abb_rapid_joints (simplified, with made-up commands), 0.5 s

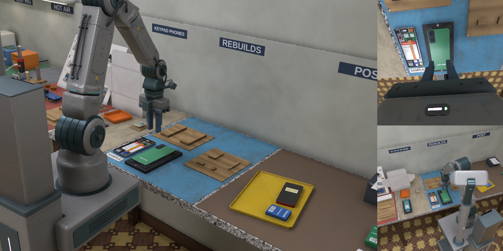R joints -7 15 -5 129 2 37 9, 432 16 133, 0 0 -100, -14 -99 0, 30. Torso joints 506. Base. Camera -716 -830 771, 78 48 -40, 53 -85 3
MoveAbsJ [-7.3,14.7,-5.3,128.6,2.0,36.6,8.8], v10, fine, tool0;
g_MoveTo 29.8;
Set_torso [505.9];
Set_base [0.0,0.0,0.0];

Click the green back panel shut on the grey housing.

Stop;
